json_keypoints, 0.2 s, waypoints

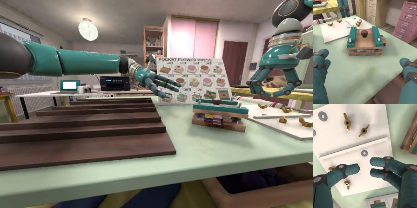R 551 -326 872, 0 0 -100, 6 100 0, 17, tips 0 -18 129, 12 17 131, -12 16 131. L 561 -9 888, -31 -85 -43, -93 37 -7, 126, tips 0 79 143, 12 -77 144, -12 -77 144. Base. Camera 184 9 926, 97 9 -23, 9 -100 0
{"right": {"points": [551.3, -326.5, 991.5, 549.9, -344.6, 871.4, 552.2, -307.5, 871.6], "thumb": [0.0, -17.8, 129.1], "index": [11.5, 16.7, 130.8], "middle": [-11.5, 16.3, 130.7]}, "left": {"points": [597.6, 92.9, 939.4, 493.2, 18.1, 882.6, 628.4, -36.2, 893.4], "thumb": [0.0, 78.8, 142.9], "index": [11.5, -77.3, 144.4], "middle": [-11.5, -77.5, 144.5]}, "base": [0.0, 0.0, 0.000]}

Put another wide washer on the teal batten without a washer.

{"right": {"points": [550.4, -330.8, 964.5, 549.7, -348.7, 844.4, 551.2, -311.5, 844.6], "thumb": [0.0, -17.9, 129.2], "index": [11.5, 16.8, 130.7], "middle": [-11.5, 16.0, 130.6]}, "left": {"points": [597.9, 93.0, 939.4, 493.6, 18.2, 882.6, 628.4, -36.0, 893.4], "thumb": [0.0, 78.7, 142.9], "index": [11.5, -77.7, 144.1], "middle": [-11.5, -77.6, 144.4]}, "base": [0.1, 0.0, 0.000]}
